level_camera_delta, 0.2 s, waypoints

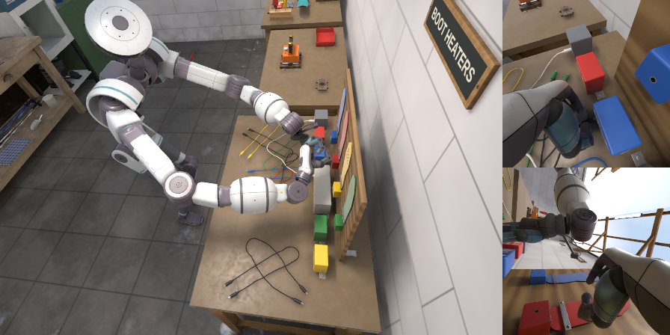R 220 876 779, 89 7 45, -34 -56 75, 10, tips 24 37 133, 26 80 135, 9 54 92. L 173 1099 933, 24 87 -43, -11 -42 -90, 0, tips 25 -43 134, 27 -69 136, 9 -56 78. Base. Camera 1127, -9 78 62, 99 11 0

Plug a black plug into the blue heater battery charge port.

R500500500t500501500i500500500m500500500 L501500500500500500501t502489495i502510494m500500500 B500500500
